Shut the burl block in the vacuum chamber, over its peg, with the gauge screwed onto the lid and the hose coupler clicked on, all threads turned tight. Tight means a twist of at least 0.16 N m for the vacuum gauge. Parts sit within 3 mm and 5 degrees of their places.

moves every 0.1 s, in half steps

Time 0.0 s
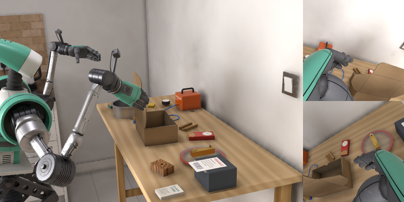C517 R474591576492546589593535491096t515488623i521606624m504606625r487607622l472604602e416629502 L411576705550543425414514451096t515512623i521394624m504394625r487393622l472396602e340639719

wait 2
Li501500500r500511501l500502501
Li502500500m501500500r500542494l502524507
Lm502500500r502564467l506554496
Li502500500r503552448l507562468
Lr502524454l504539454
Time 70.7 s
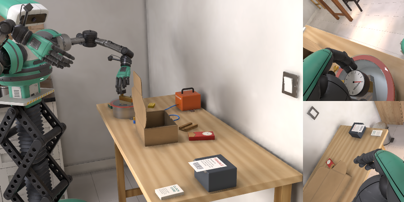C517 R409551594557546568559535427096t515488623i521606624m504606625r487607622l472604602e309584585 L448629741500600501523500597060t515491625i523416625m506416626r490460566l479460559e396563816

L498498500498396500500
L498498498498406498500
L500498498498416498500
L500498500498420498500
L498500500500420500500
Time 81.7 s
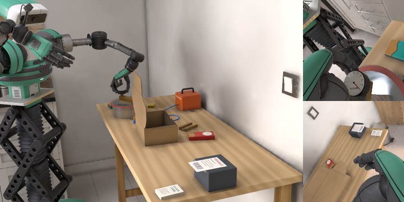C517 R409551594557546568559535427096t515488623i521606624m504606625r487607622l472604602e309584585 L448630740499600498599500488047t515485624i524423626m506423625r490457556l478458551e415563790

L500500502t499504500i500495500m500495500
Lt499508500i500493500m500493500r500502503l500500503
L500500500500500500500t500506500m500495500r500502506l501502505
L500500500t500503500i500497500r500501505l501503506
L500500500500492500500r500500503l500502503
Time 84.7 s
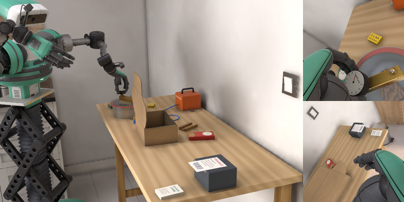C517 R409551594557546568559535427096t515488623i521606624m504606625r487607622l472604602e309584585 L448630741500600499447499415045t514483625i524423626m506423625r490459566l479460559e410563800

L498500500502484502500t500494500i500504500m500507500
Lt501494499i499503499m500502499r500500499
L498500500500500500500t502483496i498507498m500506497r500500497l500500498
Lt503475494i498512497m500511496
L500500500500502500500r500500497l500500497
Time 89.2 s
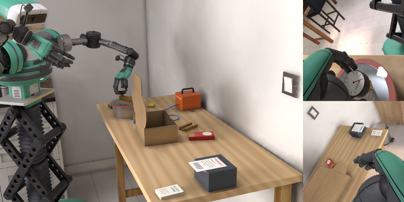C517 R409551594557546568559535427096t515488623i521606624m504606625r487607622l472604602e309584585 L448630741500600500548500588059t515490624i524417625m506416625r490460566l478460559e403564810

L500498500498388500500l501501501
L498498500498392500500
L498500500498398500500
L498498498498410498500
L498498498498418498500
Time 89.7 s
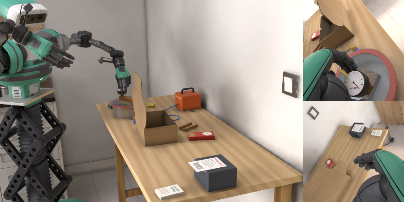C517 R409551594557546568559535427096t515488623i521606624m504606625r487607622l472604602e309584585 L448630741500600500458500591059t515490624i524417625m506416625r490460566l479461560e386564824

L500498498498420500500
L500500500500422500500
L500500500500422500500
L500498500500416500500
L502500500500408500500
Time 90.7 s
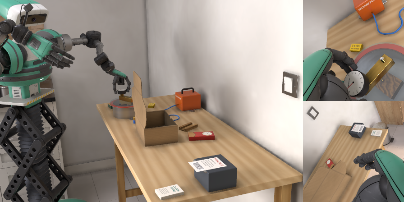C517 R409551594557546568559535427096t515488623i521606624m504606625r487607622l472604602e309584585 L448630741499600498414498449059t515490624i524417625m506416625r490460566l479461560e403563809

L498498500502412500500t500490500i500510500m500509500
L498498500502440502500t500488500i500512500m500512500
L498502502502470502500t500489500i500511500m500512500
Lt500499500i500501500m500501500
Lt501489498i499504499m500504498r500500497l500500498
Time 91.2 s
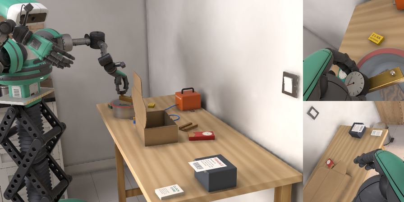C517 R409551594557546568559535427096t515488623i521606624m504606625r487607622l472604602e309584585 L448630741500600498447499415045t515484625i524425626m506424626r490460566l479461560e410564799

Lt502478495i498509498m500508497
L498502500502506502500t503469491i498515496m499514495r500500497l501500497
L498500502502526500500t503468490i498517496m499516495r500500497l501499497
L498500502500552500500t502469490r500500497
L500500502500580500500t501466489i498520495m500519494r500500497l500500498
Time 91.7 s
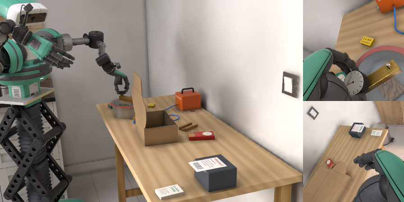C517 R409551594557546568559535427096t515488623i521606624m504606625r487607622l472604602e309584585 L448630740499600499431499428042t517480624i524424625m506424625r490460562l479460556e408563803

L500500502500600500500r500500497l500500498e441490573
L498500502500608500500l500500498
L498500500500608502500i498519496r500499497l500499498
L498500500500608500500
L498500502498606500500
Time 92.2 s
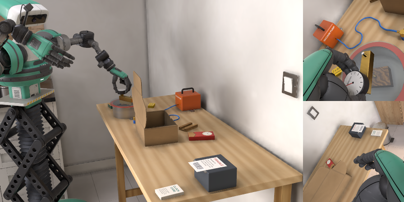C517 R409551594557546568559535427096t515488623i521606624m504606625r487607622l472604602e309584585 L448630741499600501401499515041t516481624i524425625m506424625r490460558l479460553e390564821

L498502502498596500500r500499498l500499498
L498502500498586500500
L500502500498580500500
L500502502500580500500r499498499
L500500502500580500500e521492488
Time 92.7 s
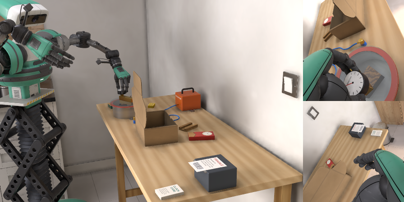C517 R409551594557546568559535427096t515488623i521606624m504606625r487607622l472604602e309584585 L448630741500600501450499587041t515481624i524425625m506424625r490458556l478459551e384565825

L502502500500584502500
L502500500498588502500
L500500500498592500500
L500500500500600500500e567496447
L500500500500606500500
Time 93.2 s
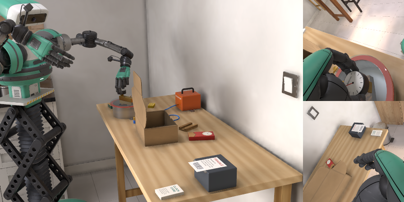C517 R409551594557546568559535427096t515488623i521606624m504606625r487607622l472604602e309584585 L448630741500600500524500597041t515481624i524426625m506424625r490457556l478459551e396564817

L500500498500608500500
L500500498500602500500e563500428
L500500498502590500500
L500500498502576500500
L500500500502564500500
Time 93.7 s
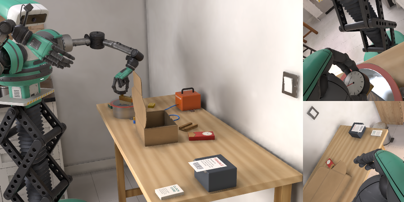C517 R409551594557546568559535427096t515488623i521606624m504606625r487607622l472604602e309584585 L448630741499600498592501538041t518482624i524426625m506426625r490457556l478459551e410564800

L500500500500556500500t499464489m500517495e523496460
L500500500500546500500
L498500500502536500500t496464488
L498500500502528500500
L500500500500520500500t493464488m501515495
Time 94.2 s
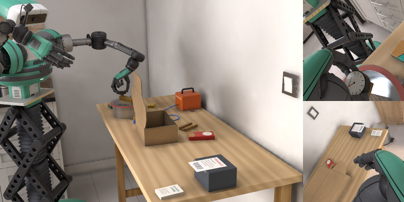C517 R409551594557546568559535427096t515488623i521606624m504606625r487607622l472604602e309584585 L448630740499600499600501507041t522482624i523426625m505427625r490457556l478459551e414563792

hold
Lt491464488
hold
Lt490464488
L496500499t494479495i499510498m501508497
Lt499498500i500501500m500501500
Lt500501500i500499500m500499500
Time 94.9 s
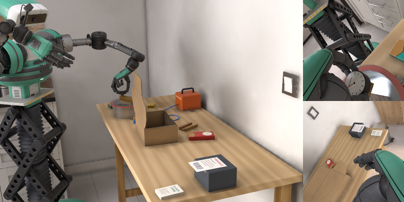C517 R409551594557546568559535427096t515488623i521606624m504606625r487607622l472604602e309584585 L448630741499600498600501503043t522484625i523426625m505427625r490457556l478459551e414563792

Lt500501500i500498500m500498500
Lt499501500i500497500m500497500
Lt499501500i500497500m500497500
Lt497506500i500493500m500492500r500501502l500501502
Lt494507499i500493500r500502506l501502505
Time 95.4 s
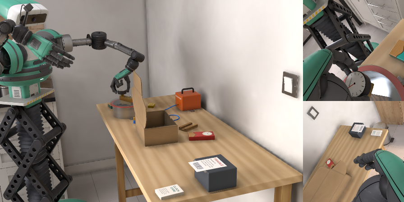C517 R409551594557546568559535427096t515488623i521606624m504606625r487607622l472604602e309584585 L448630740499600498600501502054t521489625i523420625m505420625r490458557l478459552e414563792

Lt494505500i500495500m501494500r500501505l500501504
Lt496501500r500501503l501502503
R503506507t500505501i500495501m500495500r500495500l500497502 L500490502t498498500r500500502l500501504
R508518522498500500500t500510501i500490501m500489500r500489500l500492504 L500472500r500500502
R516534540496500501500t500511501i500488501m500488500r500488500l500491504 L500458500502492500500r500500502l500499503e497482505
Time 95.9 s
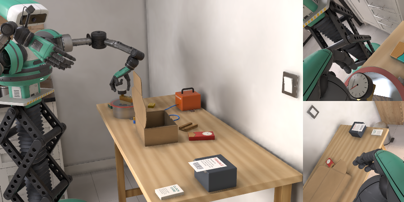C517 R410554597557546568559534427088t515495624i521598626m504599625r488599622l472599605e309585585 L448626740499600499600501503059t516491624i523417625m506416625r490459563l478461558e414563792

R523548556492500500500t500513500i500488500m500488500r500488500l501492504 L500454500506474501500r500500502l501500502e496478507
R526558569490500500500t500512500i500489500m500488500r500488500l501494503 L502456500507454504500r500500502l501500501e493486515
R527564573489500502500t500512500i500489500m500488500r500488500l500491503 L505460503509434508500r500500502e489492522
R529564576487502501500t500513500i500489500m500488500r500488500l500489502 L507462506510422510500e486488528
R529564576485502501500t500512500i500488500m500488500r500488500l500488501 L507468506510420512500r500501501
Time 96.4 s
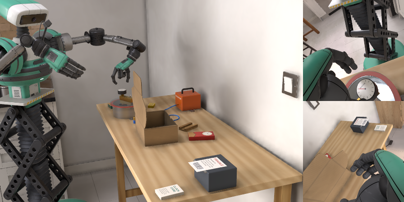C517 R417569614557553563558528424056t515511624i521582626m504582625r488582622l473585610e309588586 L448616741493600505588504548059t515490624i523416625m506416625r490459565l479461559e411558797

R529564576485502503500t500504500i500498500m500499500r500495500l500495499 L509470506507420514500r500501501
R527564573485502503500t501520497i500490499m500495499r500495500l499494498 L510472508507418516500
R528566569485502503500t500501500i500497500m500497500l499506499e546498496 L510474510502418517500
R530566570483502502500t500503500m500497500l500501499e575552512 L510476510501418516500e458496552
R531564574483502502500t499494501m500498500l500498500 L510476512499418516500e451498555
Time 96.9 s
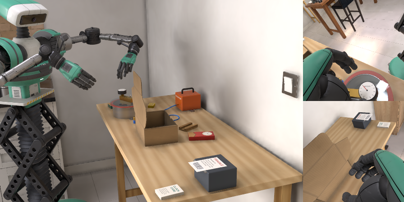C517 R425587633557563553556517419035t515523624i521573625m504575625r488574622l472581610e318587585 L450609743475597498529509595059t515490624i523416625m506416625r490460566l479461559e403558809

R531562576483504502500m500499500 L510476512495420515500e443506557
R531562576481504502500t500498500 L509476516493420515500e437510556
R531564576481504504500 L510478519491418514500e431512555
R529562572483504504500 L509478516489420512500
R528560569485504503500e569518540 L509480516488426510500
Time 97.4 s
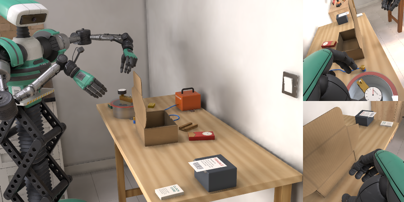C517 R434606655556573539553505415038t515520624i521573626m504574625r488574622l472576610e341603597 L454601747475591469448515584059t515490624i523416625m506416625r490460566l479461559e385561824

R528560568485504503500e579464515 L509482516488428508500
R531562566485504505500e594426510 L511482517486424507500
R531566566485504505500e597426525 L512480519485420505500
R531568566485504505500e590448546 L513484523483422502500
R530566568485504505500e583470563 L515490524484428501500
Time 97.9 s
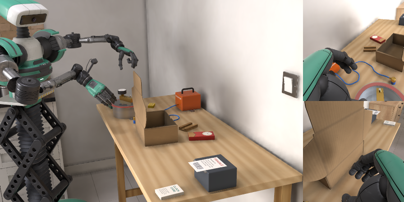C517 R443624673556579526549494413038t515520624i521573626m504574625r488574622l472576610e365590605 L458597751502585447406519527059t515490624i523416625m506416625r490460566l479461559e367567832

R530566568487504505500e572486575 L512502519488442499500
R533566566489504506500e563492579 L508512512492456498500
R531556556491502504500e552484573 L505510505496476499500
R525548544493502503500e542478562 L502506500498492500500
R524536532e530478550
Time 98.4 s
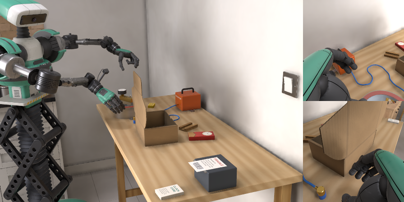C517 R451638687554583517547487413038t515520624i521573626m504574625r488574622l472576610e381585625 L460598753517582445402520500059t515490624i523416625m506416625r490460566l479461559e361569833

R520528523498500502500e522484540
R510514510e511490523
R502506502e505496507
R500498500500500500500
hold
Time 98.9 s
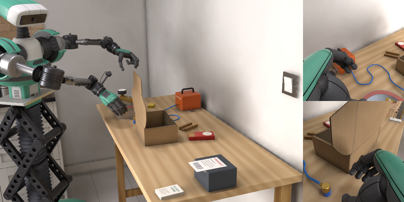C517 R454642690553583516547487413038t515520624i521573626m504574625r488574622l472576610e384583630 L460599753517582445402520500059t515490624i523416625m506416625r490460566l479461559e361569833

R502500500t500502500i500498500m500498500r500498500l500499500
R511514504t501507499i500495499l500498500e505496513
R524528511t500501500i500499500l500499500e512494531
R537540516l500499500e511506543
R543548519500502500500
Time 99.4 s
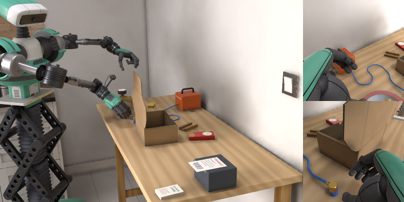C517 R460649693553583516547487413034t515522624i521571625m504572625r488572622l472575610e386583636 L460598754517582445402521500059t515490624i523416625m506416625r490460566l479461559e361568833

R539544519t500499500
R533534517e498532538
R526528514e493538531
R520524512e491536525
R511514506e493522515
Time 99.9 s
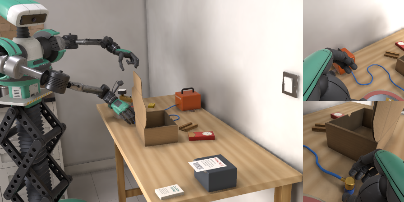C517 R468658697553583516546487412035t515522624i521572626m504572625r488572622l472575610e385591646 L460599754517582445402520500059t515490624i523416625m506416625r490460566l479461559e361569833

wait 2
R500500500
hold
Rt500502500i500497500m500498500r500497500l500498500
Rt500504500i500494500m500495500r500495500l500496500
Rr500495500
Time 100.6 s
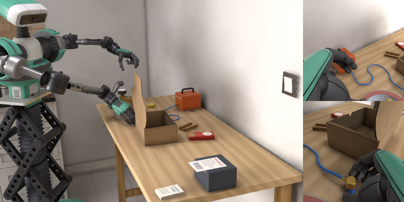C517 R468658697553583515546487412031t515524624i521569626m504570625r488569622l472573610e384592647 L460599754517582445402520500059t515490624i523416625m506416625r490460566l479461559e361568833

Rt500504500i500494500m500495500r500495500l500496500
Rt500503500i500494500m500495500r500495500l500495500
Rt500503500i500494500m500495500r500495500l500494500
Rt500503500i500494500m500495500r500495500l500494500
Rt500503500i500494499m500495500r500495500l500494500
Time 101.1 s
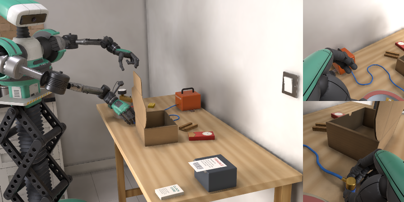C517 R468658697553583515546487412018t515528624i521561626m504562625r488562622l472565610e384592647 L460599754517582445402520500059t515490624i523416625m506416625r490460566l479461559e361568833

Rt500499500i500499499m500495500r500495500l500494500
Rm500495500r500495500l501494500
Rt500501500i500499500m499500500r500495500l501494500
Rt500512497i500493498m500499499
Rt501521494i499489497m500497498
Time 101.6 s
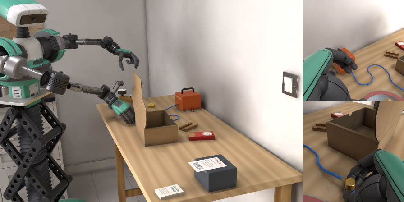C517 R468658697553583516546487412017t516527624i521560626m504558626r488555622l473557610e384592647 L460599754517582445402520500059t515490624i523416625m506416625r490460566l479461559e361568833

Rt500513497i499493498m501497499
R498498500t501514496i499491497m500496498
R497490497500498500500t501515495i499489496m500495497
R489482496500496500500t501517495i499488496m500494497e506478481
R467478493500488500500t502518495i499488496m501494498r500498500l500499500e507464459
